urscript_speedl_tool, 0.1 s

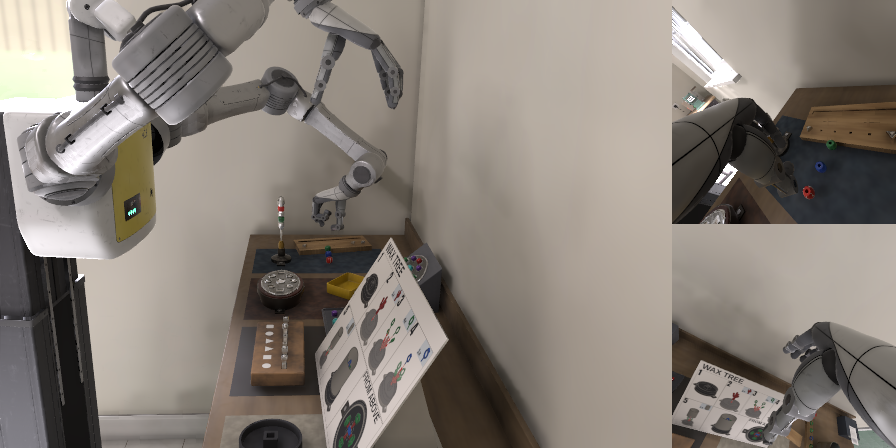R 31 110 1004, 0 100 0, 100 0 -6, 104, tips 9 -10 133, 25 112 135, 7 113 135, -11 113 131. L -12 556 1685, -9 99 7, 85 11 -51, 12, tips 16 -31 123, 18 -71 124, 7 -47 80, -11 -43 71. Base. Camera 1468, 1 31 95, 100 -2 0

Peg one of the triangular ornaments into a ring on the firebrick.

speedl(in_tool([0.000, 0.000, 0.000, 0.00, 0.00, 0.00]), a=5) # right
rq_move(0) # right
set_thumb([0.000, 0.000, 0.000]) # right
set_index([0.000, 0.000, 0.000]) # right
set_middle([0.000, 0.000, 0.000]) # right
set_ring([0.000, 0.000, 0.000]) # right
speedl(in_tool([0.102, -0.174, 0.065, 0.01, -0.09, -0.67]), a=5) # left
rq_move(226) # left
set_thumb([0.000, 0.000, 0.000]) # left
set_index([0.000, 0.000, 0.000]) # left
set_middle([0.000, 0.000, 0.000]) # left
set_ring([0.000, 0.000, 0.000]) # left
set_base([0.000, 0.000, 0.00])
